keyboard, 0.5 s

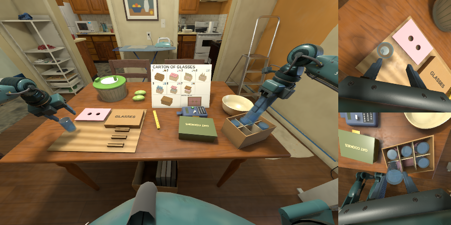R 383 294 377, -15 99 0, 93 15 32, 43. L -525 377 425, -5 94 34, 84 -14 52, 66. Base. Head -9 40. Camera 1270, 0 64 77, 100 0 0

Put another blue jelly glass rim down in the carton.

R> d34 f14 w4 l7 x10 L> a33 f8 w8 k1 q1 j7
